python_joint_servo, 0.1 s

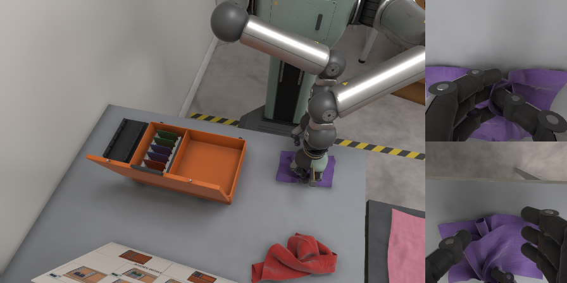R joints 112 -6 -107 93 -69 18 93, 454 112 56, 5 2 -100, -12 99 1, 55, tips 0 -37 145, 23 35 147, 0 36 147, -23 36 147. L joints 111 20 -118 90 -70 20 -107, 563 114 35, -2 0 -100, 7 -100 0, 0, tips 0 5 142, 23 -3 144, 0 -12 147, -23 -4 144. Torso joints 589. Base. Camera 1040 26 896, -51 -23 -83, -29 95 -9
right.servo_j([1.955, -0.111, -1.866, 1.619, -1.207, 0.306, 1.619])
right.gripper.move(0.055)
right.move_thumb(0.000, -0.037, 0.145)
right.move_index(0.023, 0.035, 0.147)
right.move_middle(0.000, 0.036, 0.147)
right.move_ring(-0.023, 0.036, 0.147)
left.servo_j([1.930, 0.345, -2.057, 1.579, -1.216, 0.351, -1.860])
left.gripper.move(0.000)
left.move_thumb(0.000, 0.005, 0.142)
left.move_index(0.023, -0.003, 0.144)
left.move_middle(0.000, -0.012, 0.147)
left.move_ring(-0.023, -0.004, 0.144)
torso.move(0.589)
base.move(0.000, 0.000, 0.000)

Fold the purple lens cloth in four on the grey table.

right.servo_j([1.954, -0.107, -1.864, 1.626, -1.206, 0.296, 1.631])
right.gripper.move(0.054)
right.move_thumb(0.000, -0.036, 0.145)
right.move_middle(0.000, 0.035, 0.147)
right.move_ring(-0.023, 0.035, 0.147)
left.move_thumb(0.000, 0.000, 0.140)
left.move_index(0.023, -0.004, 0.144)
left.move_middle(0.000, -0.004, 0.144)
